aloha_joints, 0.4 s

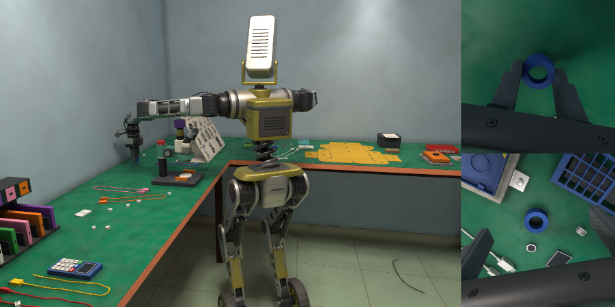R joints 85 39 -97 63 91 -79 103, 558 -298 75, 0 0 -100, 98 18 0, 110. L joints 81 62 -100 55 97 -73 -128, 474 536 43, 0 0 -100, 87 -49 0, 35. Torso joints 357. Base. Camera -1366 578 540, 92 -29 -26, -30 -95 -1
[1.413, 1.087, -1.740, 0.953, 1.692, -1.277, -2.234, 0.31, 1.483, 0.688, -1.690, 1.105, 1.592, -1.381, 1.804, 1.00, 0.357, 0.000, 0.000, 0.000]

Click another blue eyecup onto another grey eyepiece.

[1.413, 1.087, -1.740, 0.953, 1.692, -1.277, -2.234, 0.00, 1.463, 0.689, -1.686, 1.066, 1.587, -1.363, 1.765, 1.00, 0.357, 0.000, 0.000, 0.000]
